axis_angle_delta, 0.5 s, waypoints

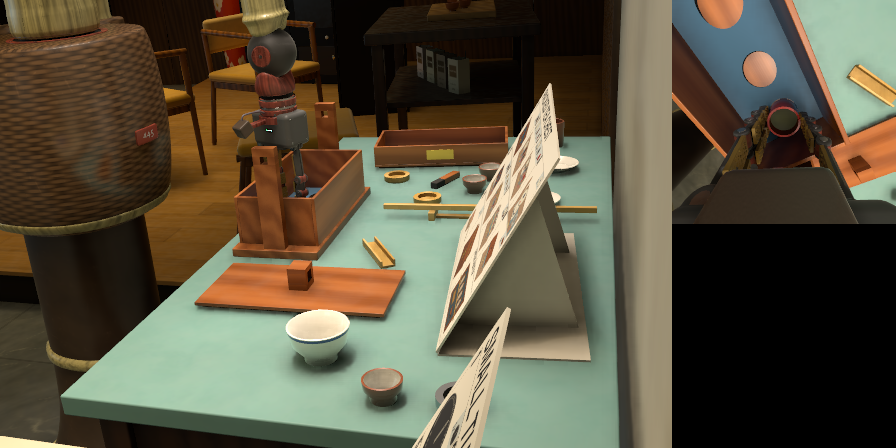R 473 27 847, 0 0 -100, 95 -32 0, 48. Base. Camera 1141 -1124 1313, -42 84 -35, 90 42 -9

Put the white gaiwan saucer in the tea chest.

position: 0.0 0.0 -0.2; rotation: 0.19 -0.44 -0.88 0.4; gripper: 6.0
